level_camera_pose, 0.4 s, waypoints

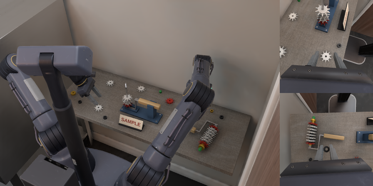R 224 1047 986, -7 96 -27, -93 4 37, 20. L -278 1119 1127, 49 86 -12, -23 0 -97, 50. Base. Camera 1192, -3 69 72, 100 4 0
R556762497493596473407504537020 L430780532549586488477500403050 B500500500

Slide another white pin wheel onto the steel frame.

R528752507481596482445504583000 L430784532549587488477500403050
